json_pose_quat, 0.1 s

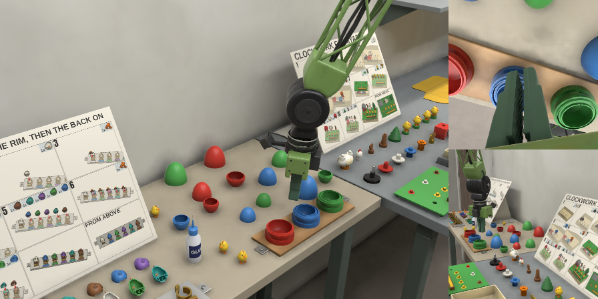R 698 53 45, 5 0 -100, 0 -100 0, 5. Base. Camera 636 1064 699, 19 -86 -47, -97 -22 1
{"arm": {"position": [0.698, 0.053, 0.045], "rotation": [0.002, 1.000, 0.000, 0.023], "gripper": 0.005}, "base": [0.000, 0.000, 0.000]}

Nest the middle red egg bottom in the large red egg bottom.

{"arm": {"position": [0.741, 0.024, 0.047], "rotation": [-0.001, 1.000, 0.000, 0.018], "gripper": 0.007}}
